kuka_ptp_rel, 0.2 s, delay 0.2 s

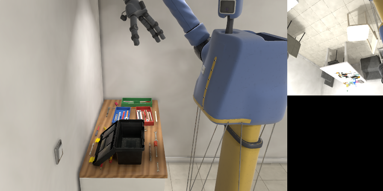R joints 145 16 -113 100 -16 67 -4, 533 211 862, -37 40 -84, -69 -72 -4, 152, tips 0 -92 177, 15 90 178, -15 90 178. Torso joints 904. Base. Camera 718 1294 1061, -14 -91 -39, -99 15 1

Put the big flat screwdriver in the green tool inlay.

PTP_REL {A1 -1.95, A2 3.21, A3 -1.76, A4 2.72, A5 -6.36, A6 -3.18, A7 10.52}
